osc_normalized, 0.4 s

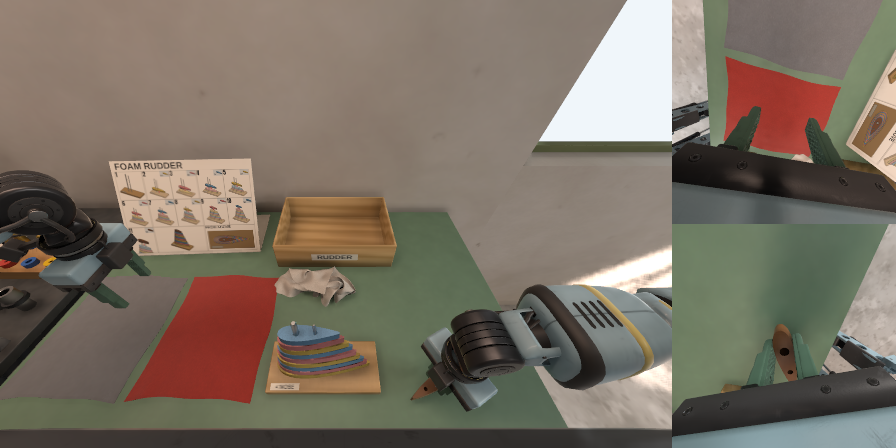R 277 -210 36, -1 1 -100, -90 -43 0, 23. L 399 402 196, 1 -1 -100, 100 0 1, 59. Base. Head 0 43. Camera 160 0 586, 73 0 -68, 0 -100 0

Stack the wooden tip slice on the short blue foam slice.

[0.128, 0.047, 0.237, 0.002, -0.005, 0.396, 0.60, 0.000, 0.000, 0.000, 0.000, 0.000, 0.000, -0.08, 0.000, 0.000, 0.000, 0.000, 0.000]
